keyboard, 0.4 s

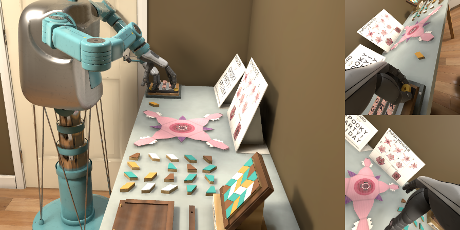R -45 476 1475, 0 100 0, 100 0 -5, 96, tips 15 -12 123, 21 106 124, 4 106 125. L -96 679 2052, 0 100 0, -80 0 60, 17, tips 16 -29 125, 24 -62 126, 6 -60 125. Base. Camera 733, 1 38 93, 100 -3 0

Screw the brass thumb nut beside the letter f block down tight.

L> e23 x15 middle 0 -2 0
